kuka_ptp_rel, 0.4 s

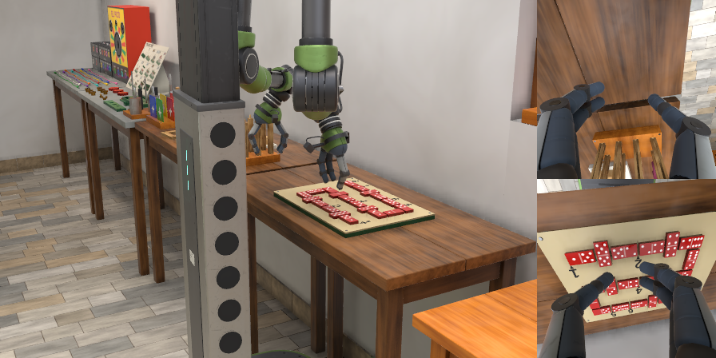R joints -64 -19 104 -22 -109 -32, 220 -39 908, 10 14 -99, -10 99 13, 36, tips 0 -27 145, 12 26 147, -12 26 147. L joints 42 -19 101 -31 -107 -53, 193 394 901, 0 0 -100, -99 15 0, 60, tips 0 39 146, 12 -38 147, -12 -38 147. Torso joints 834. Base. Camera -585 -1649 1452, 34 90 -29, 93 -36 -2

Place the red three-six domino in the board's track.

R: PTP_REL {A1 14.85, A2 -9.30, A3 4.21, A4 -6.16, A5 4.87, A6 -14.81}
R: GRIP(36.0)
L: GRIP(60.4)
